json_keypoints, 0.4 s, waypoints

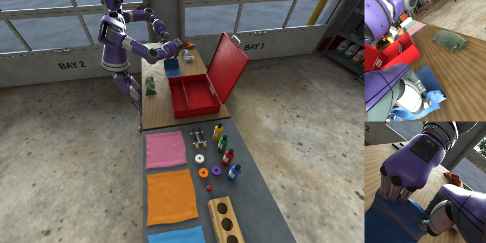R 501 -16 952, 0 0 -100, 0 100 0, 0, tips 15 38 124, 17 54 124, 7 45 63, -10 43 56. L 408 0 947, 0 0 -100, 1 100 0, 0, tips 15 -40 123, 16 -56 124, 6 -45 63, -10 -43 56. Base. Camera 312 -1496 1734, 10 64 -76, 98 -18 -2
{"right": {"points": [501.4, -16.0, 1072.3, 501.4, -26.0, 952.3, 501.5, -6.0, 952.3], "thumb": [15.3, 38.1, 123.5], "index": [16.6, 53.6, 124.1], "middle": [6.7, 44.9, 62.8], "ring": [-9.9, 43.3, 56.3]}, "left": {"points": [407.3, 0.0, 1067.1, 407.8, 9.6, 947.1, 407.6, -10.4, 947.2], "thumb": [15.5, -40.5, 122.7], "index": [16.2, -56.2, 124.0], "middle": [6.4, -44.9, 62.9], "ring": [-9.9, -42.7, 55.6]}, "base": [0.0, 0.0, 0.000]}

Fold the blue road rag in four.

{"right": {"points": [501.8, -44.5, 1082.1, 501.5, -54.6, 962.1, 501.6, -34.6, 962.1], "thumb": [17.2, 56.1, 116.5], "index": [19.2, 39.2, 117.8], "middle": [6.6, 45.0, 62.8], "ring": [-9.9, 43.3, 56.2]}, "left": {"points": [406.8, -28.4, 1077.6, 407.3, -18.9, 957.6, 407.0, -38.9, 957.6], "thumb": [17.5, -55.1, 117.0], "index": [18.5, -41.3, 118.1], "ring": [-9.9, -42.4, 56.0]}}
